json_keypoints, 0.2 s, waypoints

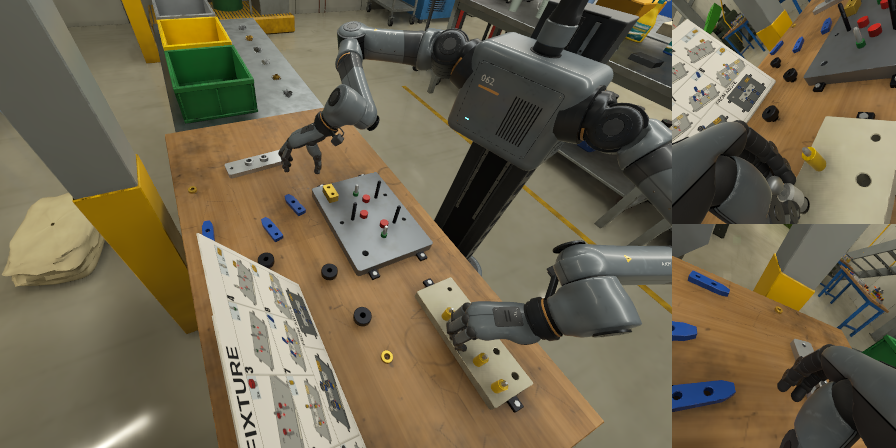R 547 -290 75, 0 1 -100, 68 -74 0, 68, tips 17 4 124, 27 89 125, 6 89 125, -16 89 121. L 560 287 58, 1 0 -100, -66 75 -1, 13, tips 16 -34 123, 25 -64 125, 6 -62 125, -14 -58 121. Base. Camera 928 263 626, -45 -46 -76, -77 63 7
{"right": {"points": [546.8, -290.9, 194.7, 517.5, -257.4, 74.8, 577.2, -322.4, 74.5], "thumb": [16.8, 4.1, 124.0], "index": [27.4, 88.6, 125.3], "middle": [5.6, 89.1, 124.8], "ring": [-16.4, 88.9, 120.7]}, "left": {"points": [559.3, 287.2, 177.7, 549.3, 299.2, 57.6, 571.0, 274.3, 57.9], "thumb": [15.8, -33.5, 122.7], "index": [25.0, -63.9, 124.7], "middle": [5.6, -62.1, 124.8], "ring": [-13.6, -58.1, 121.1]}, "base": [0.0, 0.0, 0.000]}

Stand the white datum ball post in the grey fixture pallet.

{"right": {"points": [551.9, -316.1, 195.0, 528.5, -279.2, 74.9, 577.0, -352.4, 75.1], "thumb": [16.9, 3.9, 124.0], "index": [27.0, 88.8, 125.3], "middle": [5.6, 89.3, 124.8], "ring": [-16.2, 88.8, 120.5]}, "left": {"points": [559.1, 277.0, 212.4, 553.3, 284.2, 92.3, 566.5, 269.1, 92.4], "thumb": [18.7, -51.2, 116.6], "index": [24.0, -52.8, 121.4], "middle": [5.6, -55.1, 121.7], "ring": [-14.1, -58.8, 121.0]}}
